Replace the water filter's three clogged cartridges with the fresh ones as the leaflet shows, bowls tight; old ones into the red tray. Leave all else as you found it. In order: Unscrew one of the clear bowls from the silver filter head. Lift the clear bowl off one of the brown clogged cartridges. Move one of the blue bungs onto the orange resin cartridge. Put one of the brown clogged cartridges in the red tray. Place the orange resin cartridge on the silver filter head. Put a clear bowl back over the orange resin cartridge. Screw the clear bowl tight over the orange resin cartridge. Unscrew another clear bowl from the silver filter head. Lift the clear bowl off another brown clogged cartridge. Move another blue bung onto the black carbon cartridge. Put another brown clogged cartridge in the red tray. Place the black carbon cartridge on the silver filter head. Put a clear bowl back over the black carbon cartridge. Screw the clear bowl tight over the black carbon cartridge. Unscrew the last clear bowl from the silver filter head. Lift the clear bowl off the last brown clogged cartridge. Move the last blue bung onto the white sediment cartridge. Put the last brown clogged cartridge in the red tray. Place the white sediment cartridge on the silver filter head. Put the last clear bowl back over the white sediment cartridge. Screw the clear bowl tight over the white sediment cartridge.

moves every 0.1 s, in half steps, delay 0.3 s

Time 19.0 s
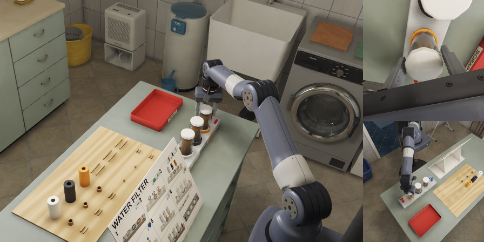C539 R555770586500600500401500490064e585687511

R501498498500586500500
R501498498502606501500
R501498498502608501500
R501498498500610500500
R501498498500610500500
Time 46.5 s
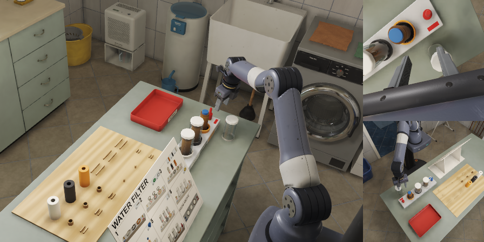C539 R568757586492598520573492568048e596666501

R459486503511530514500
R462492502510528516500
R471502502509522515500
R482518501505514509500
R495528497
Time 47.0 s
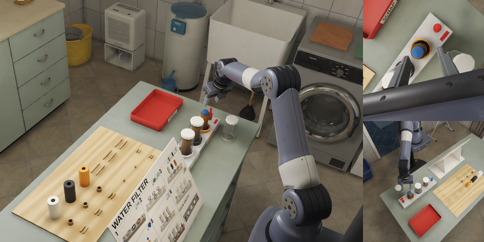C539 R557754587487593533590497544048e592663497

R499520497
hold
hold
hold
R503514499
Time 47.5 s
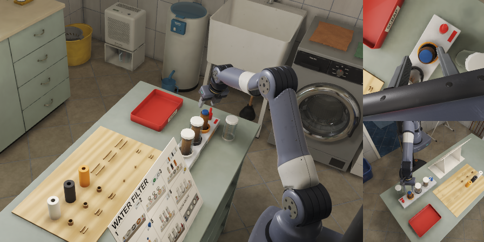C539 R554758587485592536592500538048e591664497

R503530499
R503538499
R501534498
R501520498
hold
hold
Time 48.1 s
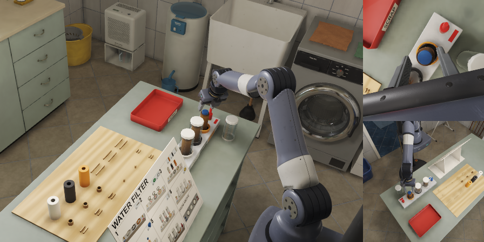C539 R554764587485592536592500538048e590667500

R501498498500500500460
R501498498500500500460
R501498498500500500460
R501498498502500501463
hold
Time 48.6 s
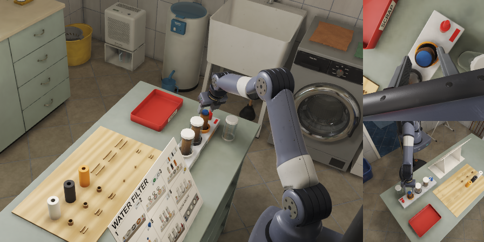C539 R554766587485592536592500538041e590668500

R501498498500500500500
hold
hold
R501484498
R501466498
R494444493500498500500
